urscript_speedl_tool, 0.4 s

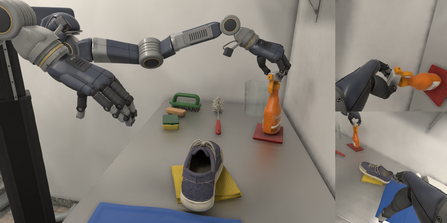R -132 180 490, 12 97 23, 97 -7 -22, 96, tips 15 -13 123, 21 105 124, 4 106 126, -13 107 122, -28 104 102. L 376 180 865, 45 84 30, -71 14 69, 18, tips 15 -32 124, 23 -64 125, 5 -65 125, -10 -43 56, -22 -42 51. Camera 1307, 0 34 94, 100 1 0

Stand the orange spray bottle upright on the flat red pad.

speedl(in_tool([0.000, -0.001, -0.001, 0.00, 0.00, 0.00]), a=5) # right
rq_move(0) # right
set_thumb([0.000, 0.000, 0.000]) # right
set_index([0.000, 0.000, 0.000]) # right
set_middle([0.000, 0.000, 0.000]) # right
set_ring([0.000, 0.000, 0.000]) # right
set_little([0.000, 0.000, 0.000]) # right
speedl(in_tool([0.013, 0.003, 0.020, 0.00, 0.00, 0.00]), a=5) # left
rq_move(247) # left
set_thumb([0.000, 0.000, 0.000]) # left
set_index([0.000, 0.000, 0.000]) # left
set_middle([0.000, 0.000, 0.000]) # left
set_ring([0.000, 0.000, 0.000]) # left
set_little([0.000, 0.000, 0.000]) # left
